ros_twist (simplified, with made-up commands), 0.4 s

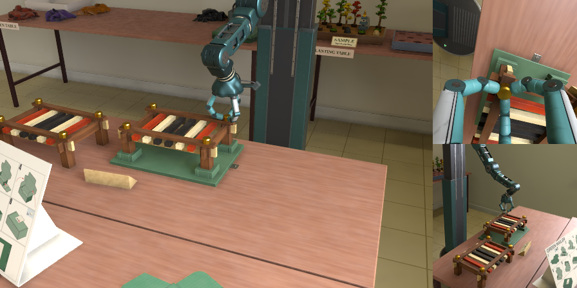R 469 -56 865, 0 -1 -100, 98 -21 0, 21, tips 0 -19 135, 16 9 135, -17 10 136. Base. Camera 1688 378 1466, -82 -32 -47, -36 93 0

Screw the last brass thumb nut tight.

twist: {linear: {x: -0.001, y: 0.000, z: -0.001}, angular: {x: 0.00, y: -0.01, z: -1.96}}
gripper: {position: 0.007}
thumb: {thumb_x: 0.000, thumb_y: 0.000, thumb_z: 0.000}
index: {index_x: 0.000, index_y: 0.000, index_z: 0.000}
middle: {middle_x: 0.000, middle_y: 0.000, middle_z: 0.000}
cmd_vel: {linear: {x: 0.000, y: 0.000}, angular: {z: 0.000}}
